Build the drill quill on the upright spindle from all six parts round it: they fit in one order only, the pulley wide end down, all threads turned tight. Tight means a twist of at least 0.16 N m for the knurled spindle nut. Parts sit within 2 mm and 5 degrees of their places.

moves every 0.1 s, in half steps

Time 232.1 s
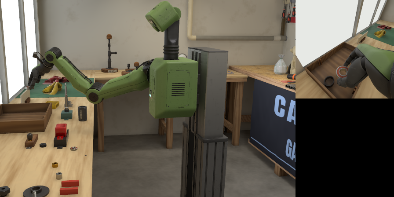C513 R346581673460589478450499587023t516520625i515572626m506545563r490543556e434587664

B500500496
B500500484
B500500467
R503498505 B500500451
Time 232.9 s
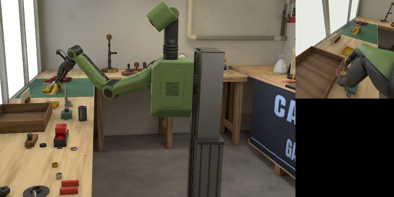C513 R372581720456589489475500597023t516521625i515572626m506545563r490543556e452587686

B500500445
B500500458
B500500474
R499500496 B500500490
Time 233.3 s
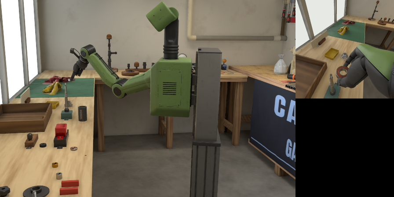C513 R387580738455589494486500599023t516521625i515572626m506545563r490543556e464587697

R497500495
hold
hold
hold
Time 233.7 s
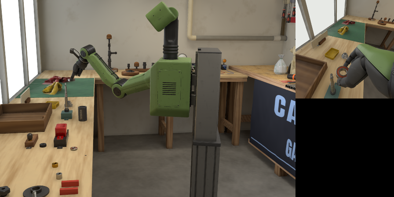C513 R386581737455589494486500599023t516521625i515572626m506545563r490543556e464587697

R498500500500500500500
R485500494500496500500
R472500489501492502500
R465504485501490502500
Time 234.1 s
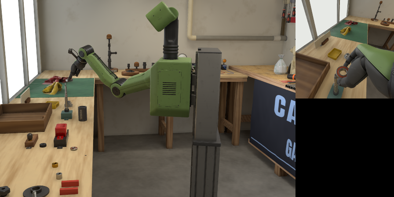C513 R383581736455589492483500599023t516521625i515572626m506545563r490543556e463586695

R465508485501490502500
R476518490
R491528496
R498544500
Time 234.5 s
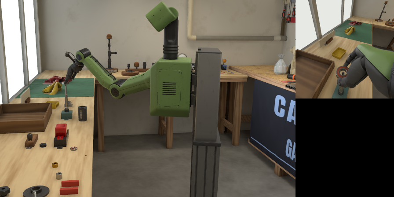C513 R378586734454588491478499598023t516521625i515572626m506545563r490543556e462587693

R500556500500502500500
R500566498
R500572498500502500500
R500576498t500508498i501491498
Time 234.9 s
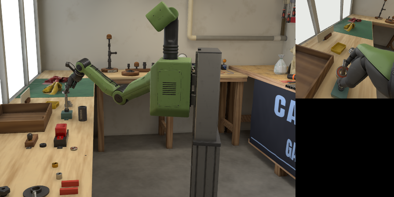C513 R378601734454588491480499598023t516521625i515572626m506545563r490543556e466595692

R500576500t500505499i501494499m500499501r500500501
R500574500m500499502r500499502
R500568498t500506499i501495499m500499503
R500552498r500499502
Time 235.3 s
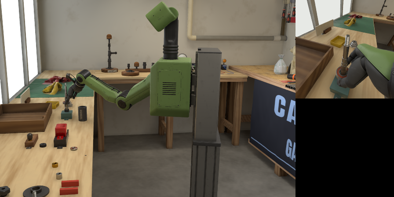C513 R378617734454588491480499598024t516520624i515572625m506544565r490542558e470602691

R500536500
R500522500
R502516499
hold
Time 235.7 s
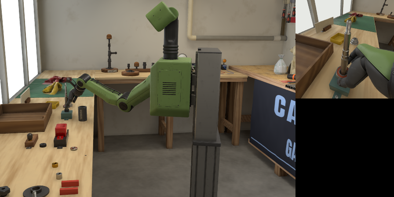C513 R378621734454588491480499598023t516520624i515573625m506544566r490542559e472605690

R500502500500500500500
Rt500507499i500492499m500500501
R500502500t500508499m501500500
Rt500507499i500493499m500500499r500500499
Rt500502500i501498500m500500499r500500499
R502504500t500499500i501501500r500500501
Rt500498500i500502500r500500501
R504500501t500500499i500500499
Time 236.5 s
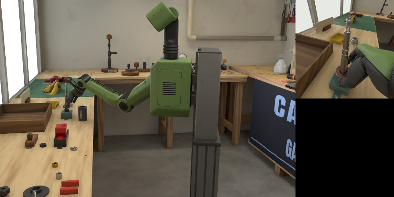C513 R378622734454588491480499598025t516519624i515574626m506544565r490542559e472605690

R514490502500504500500t500499500i500501500
R526480503500508500500t500494500i500506500m500500501
R546470497500512500500t500489500i500512500m500499505r500499503
R565464490500516498500m500500506r500499505
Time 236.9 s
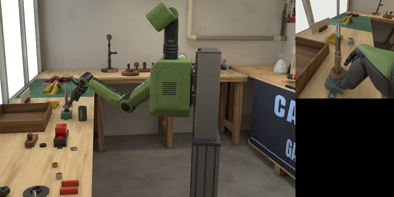C513 R384618734453588494485499599033t516514624i515580625m506544567r490542560e475607692

R579466475499516498500m500500506r500499505
R582472461499516498500t499497500i500502500m500500504r500499504
R580480454499514498500m500500503
R572488454499510498500
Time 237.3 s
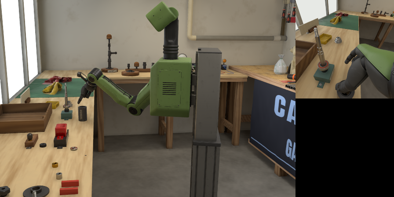C513 R399612728454589498496500600042t515507624i515586625m506544573r490540565e485612696

R555494464499508498500
R535498476
R516500487
R505500495
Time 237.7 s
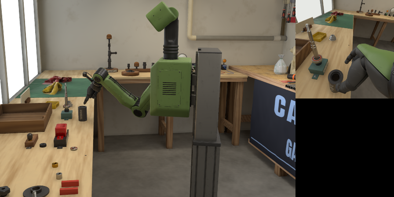C513 R410611722454589500501500600043t515507624i515586625m506544574r490540566e490614696

R500500498500500500500
hold
R498502500
R494510500500498500500
